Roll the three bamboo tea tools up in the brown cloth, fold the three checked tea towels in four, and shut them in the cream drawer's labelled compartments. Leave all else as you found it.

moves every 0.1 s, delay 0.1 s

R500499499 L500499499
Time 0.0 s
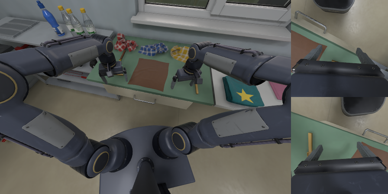C560 R554619339500600500402500481110e575531270 L456616345500600500402500482110e428532276 E490560

R500497499 L500497499
R500492499e500493500 L500492499e500493500
R499485499e500484501 L500485499e500485501
R499479499e500479501 L500479499e500479500
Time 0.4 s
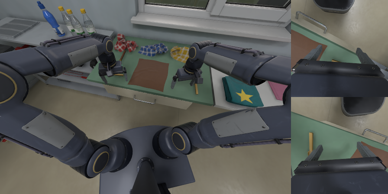C560 R554618339500600500402500481110e575532269 L456615345500600500402500482110e428533276 E490560

R500475499e500479499 L499475499e500478499
R500474499e500479499 L499474499e500479499
R500476499e500480499 L500476499e500480500
R500479500e500480501 L500479500e500480501
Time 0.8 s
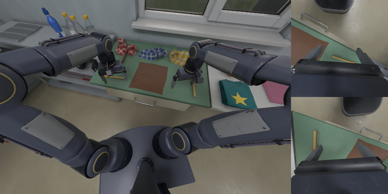C560 R554617339500600500402500481110e575532269 L456614345500600500402500482110e428533275 E490560

R500480499e500479501 L500480500e500480501
R499479499e500479500 L500479499e500479500
R500479499e500479500 L500479499e500479500
R500480499e500480501 L500480499e500480500
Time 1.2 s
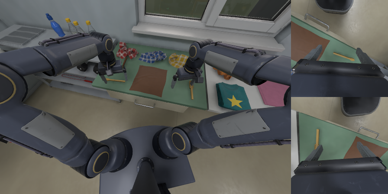C560 R553617339500600500402500481110e575532269 L456614345500600500402500482110e428533275 E490560

R500480499e500480501 L499480499e500480500
R499478499e500479500 L499479499e500479500
R500482499e499479501 L500482499e500480501
R500488499e499481503 L500488499e500483502
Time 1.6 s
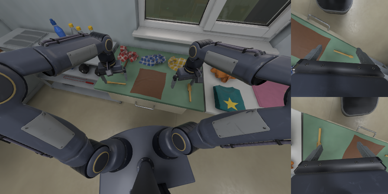C560 R554617339500600500402500481110e575532269 L455614345500600500402500482110e428533275 E490560

hold
hold
hold
hold
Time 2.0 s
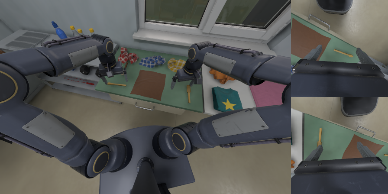C560 R554619339500600500402500481110e575531270 L455616345500600500402500481110e428532276 E490560

hold
B501500499
B505502490
B514506476
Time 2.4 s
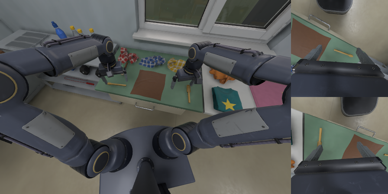C560 R554619339500600500402500481110e575531270 L455616345500600500402500482110e428532276 E490560

B523509460
B531511447
B536513437
B539514432
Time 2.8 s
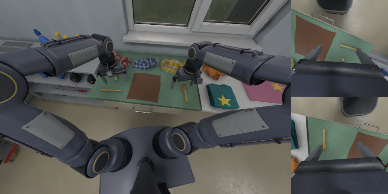C560 R554619339500600500402500481110e575531270 L455616345500600500402500481110e429532273 E490560

B540514431
B538514434
B534512440
B527510452
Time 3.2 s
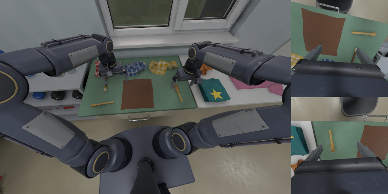C560 R554619339500600500402500481110e575531269 L456616345500600500402500482110e429532272 E490560

B519507466
B509504483
hold
hold
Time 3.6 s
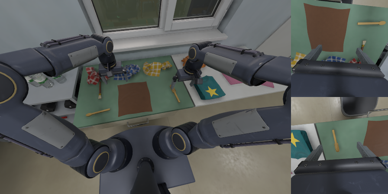C560 R554619339500600500402500481110e575531269 L456616345500600500402500482110e429532275 E490560

hold
hold
R500504502500500500492 L493504502500500500491
R502508503500499500482 L485509504500500500481
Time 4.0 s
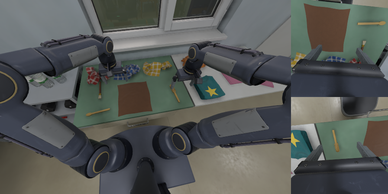C560 R554619339500600500402500481110e575531270 L455616345500600500402500482110e428532276 E490560

R502512505 L477514507
R503515507500499500472 L473517509500500500475
R504518508 L468520511500499500500
R504520509500498500475 L464522512501499500490
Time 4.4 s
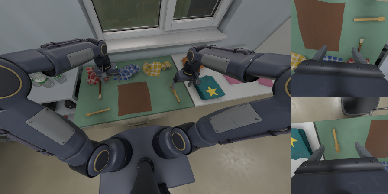C560 R555625342500600500402500480090e573531274 L445623349500600499402500481079e426534278 E490560

R504521510 L462523513
R504522510501498500491 L460524514500500500490
R504523511 L460526514500499500500
R505524510501499500493 L461527513501499500493
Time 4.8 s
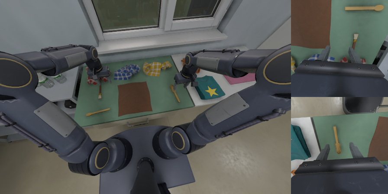C560 R557635347500600500403500477063e570531283 L428633355500600499402500481059e422538285 E490560

R505524510500498500500 L463526512
R504524509500498500495 L465526512500500500494
R503523508 L471525510
R503522506 L476524508
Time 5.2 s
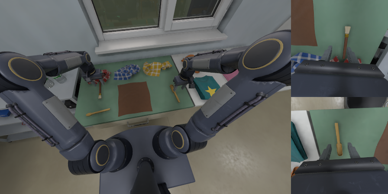C560 R558646352500600500403500475051e568533293 L413645360501600499402501480046e417545292 E490560

R502520504501499500500 L483521505501499501500
R501519502 L488519503
R501517500 L495517501
R501516499 L498517500
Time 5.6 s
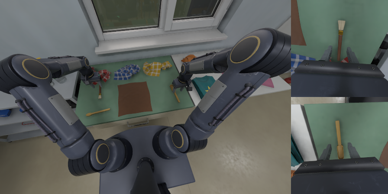C560 R559655353500600500403500474051e567536301 L406655363500600500402500479046e414551298 E490560

R500516499 L500516499
R500516499 L500515499
R500516499 L500514499
R500513500 L501512499
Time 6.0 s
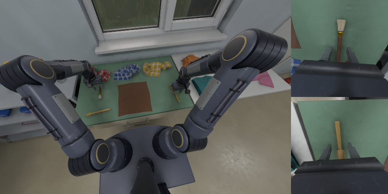C560 R559662353500600500403500474051e566539307 L406662363500600500402500479046e413554301 E490560

R500510499 L501510499
R500506499 L500506499
R500503499 L500503499
hold
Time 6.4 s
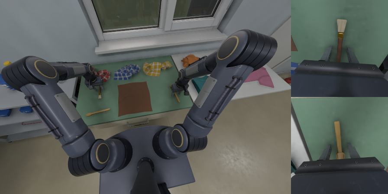C560 R559666353500600500403500474051e566541311 L406666363500600500402500479046e413556303 E490560

hold
hold
hold
hold
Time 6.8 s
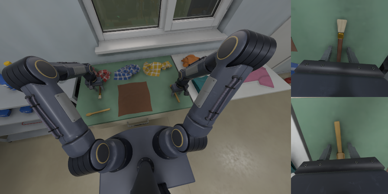C560 R559666353500600500403500474051e566541311 L406666363500600500402500479046e413556303 E490560

R500498499 L500498499
hold
hold
hold
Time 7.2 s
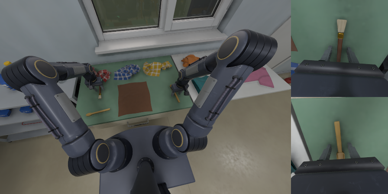C560 R559666353500600500403500474051e566541311 L406666363500600500402500479046e413556303 E490560

R500501499
hold
R500501499
R500501499500500500496 L500500499500500500496
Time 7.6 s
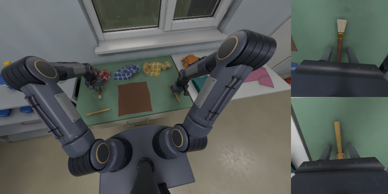C560 R559666353500600500403500474051e566541311 L406666363500600500402500479046e413556303 E490560

hold
hold
hold
L500499499500500500496
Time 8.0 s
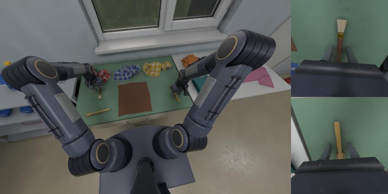C560 R559667353500600500403500474049e565542312 L406666363500600500402500479042e413556303 E490560

R500500499500500500496
L500499499500500500496
R500500499500500500496
hold
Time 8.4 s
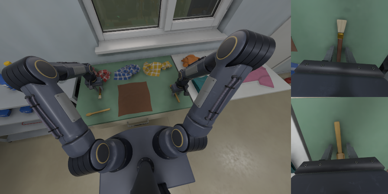C560 R559667353500600500403500474040e565542312 L406666362500600500402500479035e413556303 E490560

hold
R500500499500500500496 L500499499500500500496
hold
R500500500500500500496 L500499500500500500496
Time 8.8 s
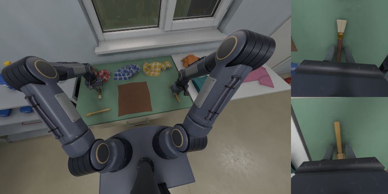C560 R559667353500600500403500474035e565542312 L406666362500600500402500479031e413556303 E490560

hold
R500500500500500500496 L501500499500500500496
hold
R500500499500500500496 L500499499501500500496
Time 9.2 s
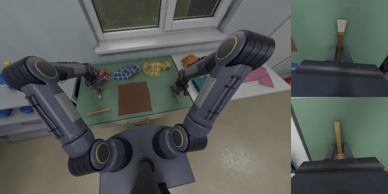C560 R559667353500600500403500474028e565542312 L406666362500600500402500479023e413556303 E490560

hold
R500500499500500500496 L500499499500500500496
hold
R500500499500500500496 L500500499500500500497
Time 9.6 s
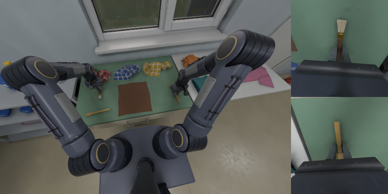C560 R559667353500600500403500474020e565542312 L406666362500600500402500479015e413556303 E490560

hold
R500500499500500500496 L500500499500500500496
hold
R500500500500500500496
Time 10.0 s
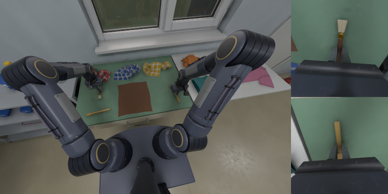C560 R559667353500600500403500474013e565542312 L406666362500600500402500479013e413556303 E490560

hold
hold
hold
R500500499
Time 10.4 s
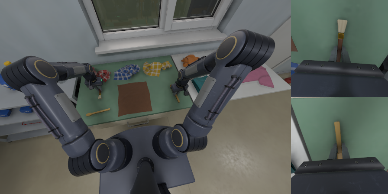C560 R559667353500600500403500474013e565542312 L406666362500600500402500479013e413556303 E490560

hold
hold
hold
R500496499 L500496499
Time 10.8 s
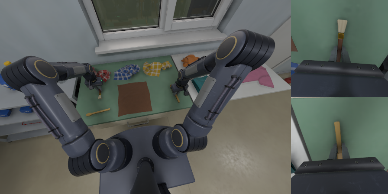C560 R559667353500600500403500474013e565542312 L406666362500600500402500479013e413556303 E490560

R499492499500499500500 L501492498
R498488499 L501488497500499500500
R498486499501498500500 L501486496
R498486498500498500500 L501485496500499500500
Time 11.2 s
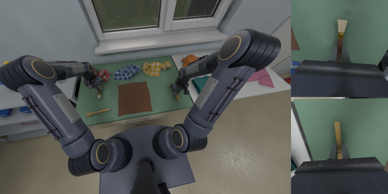C560 R559663353500600500404500473013e565540309 L406662362500600500402500478013e413554302 E490560

R497486498500498500500 L501485497500498500500
R496488499500497500500 L500487497500498500500
R496491499500497500500 L501490496500498500500
R495496498500496500500 L501494495500498500500
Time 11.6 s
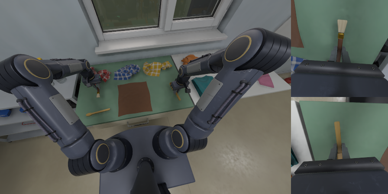C560 R557658353500600500405500469013e566538305 L406657360500600500403500476013e414551299 E490560

R493498498500495500500 L501496495500497500500
R490499497500494500500 L501497495500496500500
R486500496500492500500 L502497496500496500500
R482500496500489500500 L502498495500495500500
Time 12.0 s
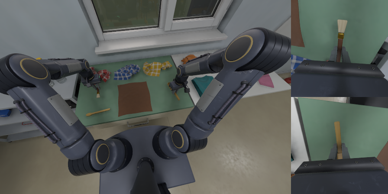C560 R554657352500600500408500461013e565537304 L407655359500600500404500471013e414549297 E490560

R480499496500488500500 L502498495500494500500
R477499495500487500500 L502498494501493500500
R474500494500485500500 L502498494500493500500
R472500493500484501500 L502498494500492500500
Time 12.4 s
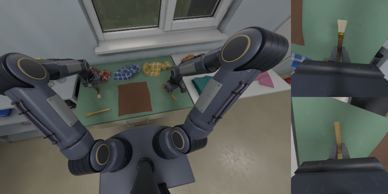C560 R544657350500600500417500445013e563537305 L408655357500600500407500462013e415548295 E490560

R471500494500484501500 L502498494500492500500
R469499494501483500500 L503497494500492500500
R467500493501481500500 L503498494500491500500
R467500492500481500500 L503498493500490500500
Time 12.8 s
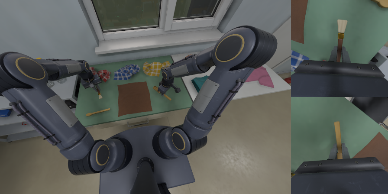C560 R531657348500600500434501425013e559537307 L409654355500600500413500451013e417546294 E490560

R467500492500481501500 L503498493500490500500
R466500493500481501500 L503498493500489500500
R466500493500481500500 L503498493500489500500
R467500493500482500500 L503498494500489500500
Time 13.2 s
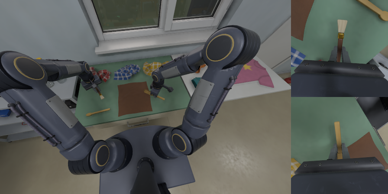C560 R517658345500600500458500409013e553538310 L410653352500600500422500438013e418544293 E490560

R467499493500482500500 L503498494500489500500
R469500493500483500500 L503499494500489500500
R469500494500483501500 L504499493500489500500
R472500494500485501500 L504498493500490500500
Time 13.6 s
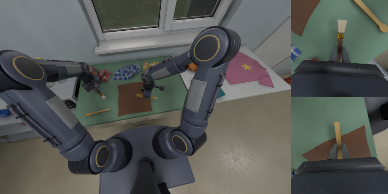C560 R502658342500600500483500401013e546540313 L411653350500600500433500426013e420543291 E490560

R474500494500486500500 L503498494500490500500
R476500495500487500500 L503498494500489500500
R478500495500489500500 L504499494500489500500
R482500495500491500500 L503499494500490500500
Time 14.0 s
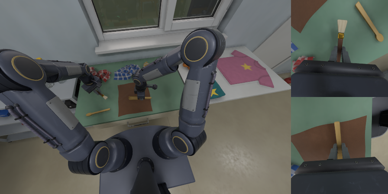C560 R491658340500600500504500400013e540542316 L413653347500600500446500416013e422541290 E490560

R485500497500492501500 L503499494500490500500
R489500498500495501500 L503498494500490500500
R492501498501497500500 L503498495500491500500
R494502498501498500500 L503499495500491500500
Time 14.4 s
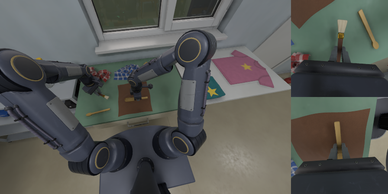C560 R485658338500600500514500401013e536544317 L414652345500600500460500409013e423540289 E490560

R496504498500498500500 L503499495500491500500
R497505499 L503499495500492500500
R496507499500499500500 L502499496500493500500
R497508498500499500500 L502499496500494500500
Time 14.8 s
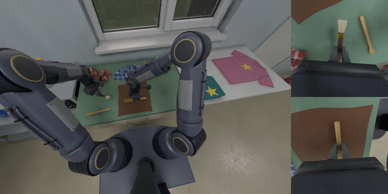C560 R483660338500600500516500401013e534545318 L415652343500600500471500404013e425539288 E490560

R497508498 L502499496500494500500
R498508499500499500500 L502499496500495501500
R498508499 L502499497500495501500
R499506499 L502499498500496500500
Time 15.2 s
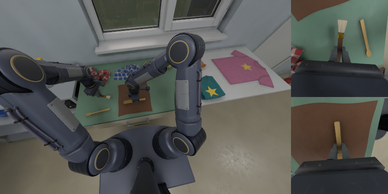C560 R481664338500600500518500402013e531547320 L415652342500600500480500402013e426538287 E490560

R499505499
L501499498501499500500
hold
L501499499500499500500
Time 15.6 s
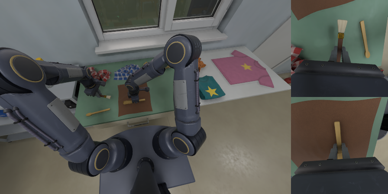C560 R481666338500600500518500402013e529548321 L416652341500600500483500401013e426538287 E490560

hold
hold
hold
hold
